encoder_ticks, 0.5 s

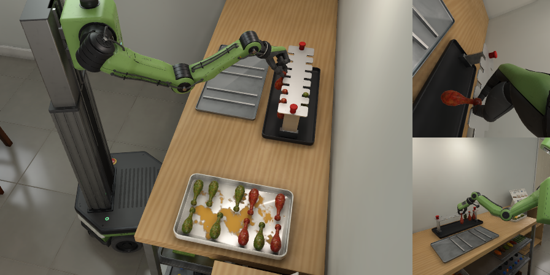R joints 50 -12 72 -72 -61, 745 -47 152, 49 -34 -80, 59 81 1, 4, tips 17 33 124, 16 59 125, 7 45 63, -10 43 55. Torso joints 699. Base. Camera 351 -1310 1200, 4 67 -74, 100 -8 -1
2616,1908,2862,1233,1358,4,17,33,124,16,59,125,7,45,63,-10,43,55,699,0,0,2048

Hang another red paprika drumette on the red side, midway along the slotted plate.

2638,1916,2808,1268,1371,8,17,30,124,16,63,126,6,44,63,-10,43,55,699,0,0,2048
